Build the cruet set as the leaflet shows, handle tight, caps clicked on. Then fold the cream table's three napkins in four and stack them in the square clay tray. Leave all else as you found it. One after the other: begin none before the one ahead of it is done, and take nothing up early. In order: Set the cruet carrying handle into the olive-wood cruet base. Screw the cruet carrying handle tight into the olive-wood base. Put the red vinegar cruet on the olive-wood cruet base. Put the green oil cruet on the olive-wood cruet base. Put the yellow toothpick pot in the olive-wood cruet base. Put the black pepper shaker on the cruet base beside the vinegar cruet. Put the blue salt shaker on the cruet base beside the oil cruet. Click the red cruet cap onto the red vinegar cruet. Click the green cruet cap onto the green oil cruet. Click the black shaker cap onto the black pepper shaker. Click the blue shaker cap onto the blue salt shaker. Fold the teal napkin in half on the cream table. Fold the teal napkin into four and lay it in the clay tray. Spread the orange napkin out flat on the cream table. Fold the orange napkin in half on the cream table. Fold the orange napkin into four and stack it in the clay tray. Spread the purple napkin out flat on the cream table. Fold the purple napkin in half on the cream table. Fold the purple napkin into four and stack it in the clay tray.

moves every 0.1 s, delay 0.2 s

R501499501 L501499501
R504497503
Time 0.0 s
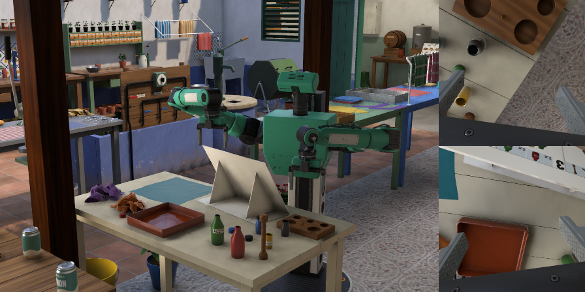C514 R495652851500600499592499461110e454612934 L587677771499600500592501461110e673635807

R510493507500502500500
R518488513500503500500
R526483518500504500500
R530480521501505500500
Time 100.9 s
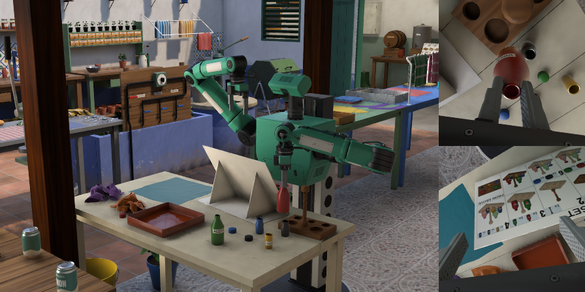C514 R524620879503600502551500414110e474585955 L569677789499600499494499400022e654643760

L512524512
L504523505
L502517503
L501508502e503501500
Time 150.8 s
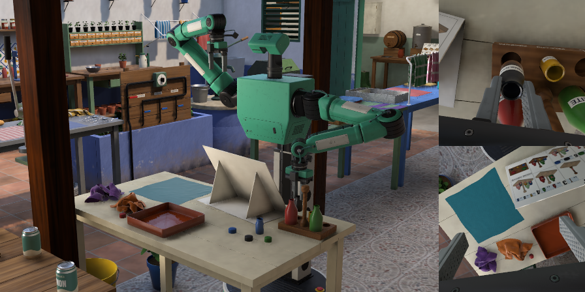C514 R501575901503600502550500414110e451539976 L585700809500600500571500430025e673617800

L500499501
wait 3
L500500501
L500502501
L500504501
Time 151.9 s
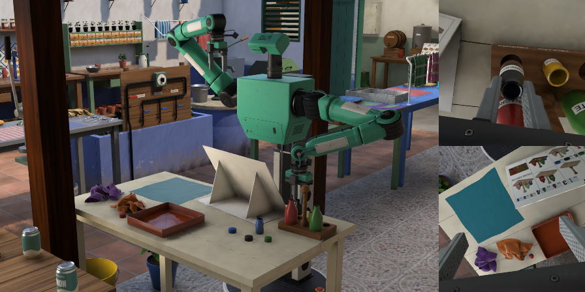C514 R501575901503600502550500414110e451539976 L585703809500600500571500430025e672618800

L500504502
L500504502
L500504501
L500504501
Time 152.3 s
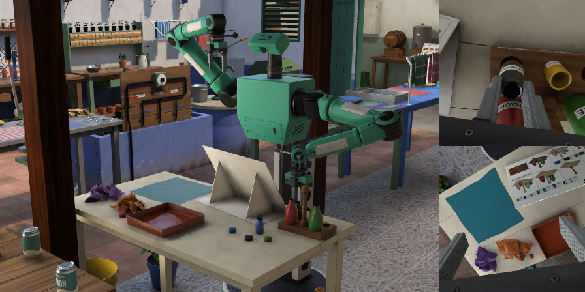C514 R501575901503600502550500414110e451539976 L585705809500600500571500430025e671619799

L500505501
L500505501
L500504501
L500504501
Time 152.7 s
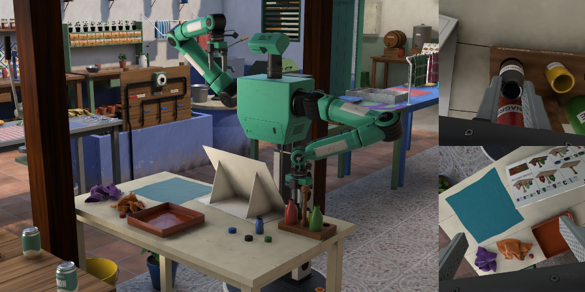C514 R501575901503600502550500414110e451539976 L585708809500600500571500430025e671620799

L500505501
L500505501
L500504501
L500504501
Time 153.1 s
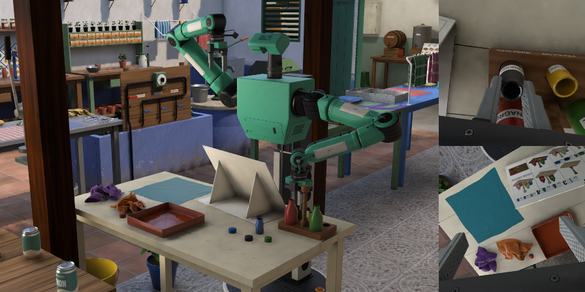C514 R501575901503600502550500414110e451539976 L585710809500600500571500430025e670621798

L500504501
L500499501
hold
hold
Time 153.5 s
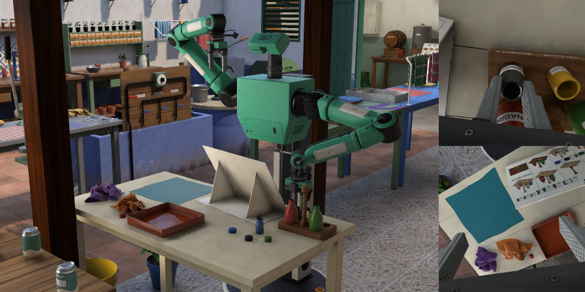C514 R501575901503600502550500414110e451539976 L585711809500600500571500430025e670621798

hold
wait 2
L500499501500500500513
hold
hold
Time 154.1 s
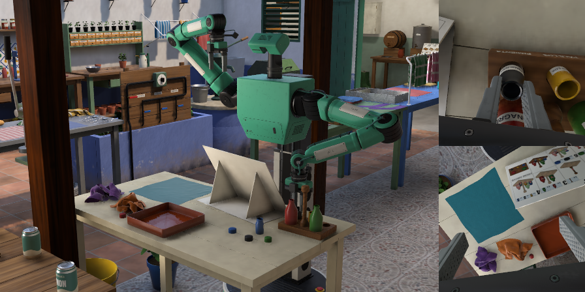C514 R501575901503600502550500414110e451539976 L585711809500600500571500430025e670621798

hold
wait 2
L500490501
L500480501
L500468501
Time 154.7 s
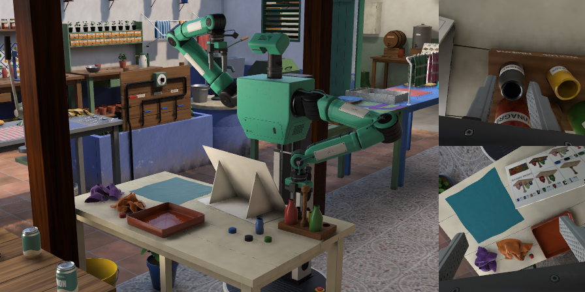C514 R501575901503600502550500414110e451539976 L585711809500600500571500430038e670621798

L500460501
L500454501
L500452501
L499451500
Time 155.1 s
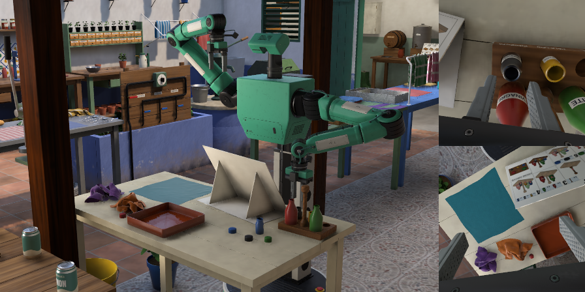C514 R501575901503600502550500414110e451539976 L585697809500600500571500430038e673618800

L496453499
L485461493500503500500
L473472486500506500503
L463485479500508500500e463500473
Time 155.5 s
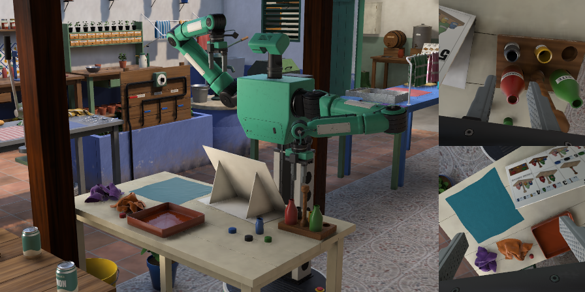C514 R501575901503600502550500414110e451539976 L584678809500600500571500430038e676614803

L459494477500509500500e457500473
L458498476500509500500e458504476
L459499477499509500503e458506479
L459500477499509500500e459504481
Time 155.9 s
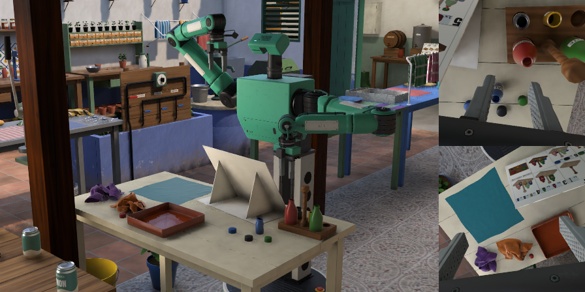C514 R501575900503600502550500414110e451540976 L568672800500600500562500422041e663614793

L459501477499509500500e458503483
L460505477500509501500e459503486
Re500501499 L463512480500509501500e464506489
L475527487
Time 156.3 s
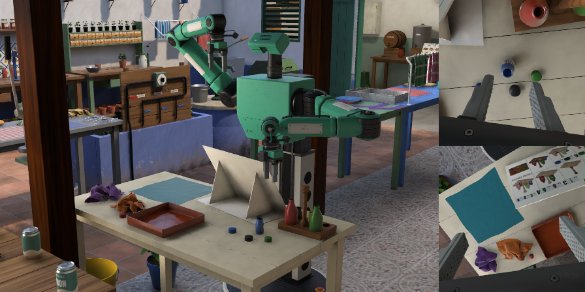C514 R501575901503600502550500414110e451539976 L551673789501600500551500414044e646616785

L488540494
L498548499
L501547501
L502544501
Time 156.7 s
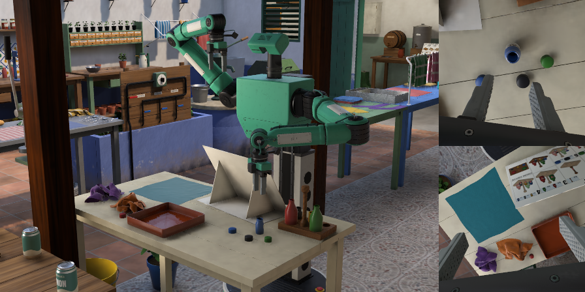C514 R501575901503600502550500414110e451539977 L542685784500600500546500411044e635620782

L501539501e495514501
L500529501e493508500
L500519502e495506500
L501509501
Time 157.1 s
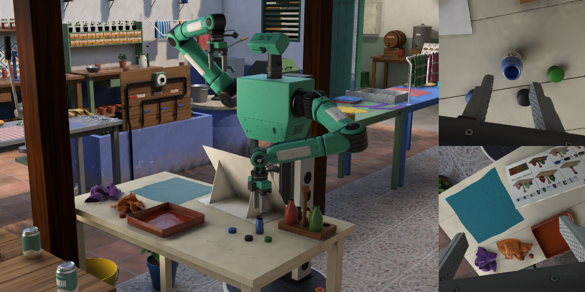C514 R501575901503600502550500414110e451539977 L542703784500600500546500411044e633627782

L501503501
hold
hold
L500501501
L501503501500501500497
